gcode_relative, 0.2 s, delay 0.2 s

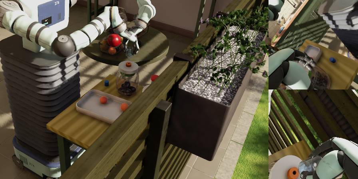R 498 100 247, 0 0 -100, 96 28 0, 27, tips 13 19 104, 18 58 105, 4 59 105. L 433 217 205, 0 0 -100, 23 97 -1, 50, tips 12 -8 105, 18 -70 105, 4 -71 106. Base. Camera 1127 -1040 939, -37 73 -58, 86 50 8

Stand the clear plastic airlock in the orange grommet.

T1 G91 G1 X-0.4 Y0.2 Z-2.4 A0.2 B0.2 C0.0 S11.8
T2 G91 G1 X0.0 Y0.0 Z0.0 A0.0 B0.0 C0.0 S49.8
